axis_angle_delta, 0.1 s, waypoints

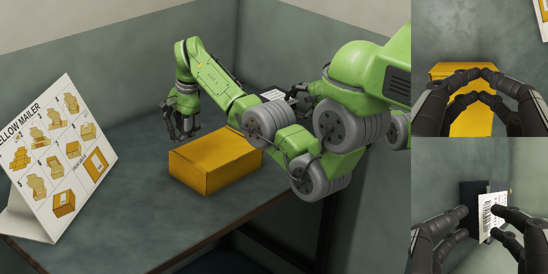R 655 -387 881, 82 8 -57, 57 -5 82, 30, tips 18 -22 147, 18 23 147, -18 23 147, -18 -24 146. L 643 131 964, 14 0 -99, 99 0 14, 0, tips 19 8 146, 18 -5 146, -18 -7 146, -18 6 146. Base. Camera -514 1202 1876, 61 -61 -50, -70 -72 3

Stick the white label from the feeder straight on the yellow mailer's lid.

right position: 1.3 -0.1 -0.4; rotation: -0.64 -0.62 0.46 0.3; gripper: 2.3; thumb: 0.0 0.4 -0.1; index: 0.0 -0.6 -0.1; middle: 0.0 -0.6 -0.1; ring: 0.0 0.6 -0.1
left position: -0.1 0.0 0.1; rotation: -0.98 -0.18 -0.05 0.1; thumb: 0.0 -0.3 -0.1; index: 0.0 0.4 -0.2; middle: 0.0 0.4 -0.2; ring: 0.0 -0.4 -0.2
base: 0.0 0.0 0.0
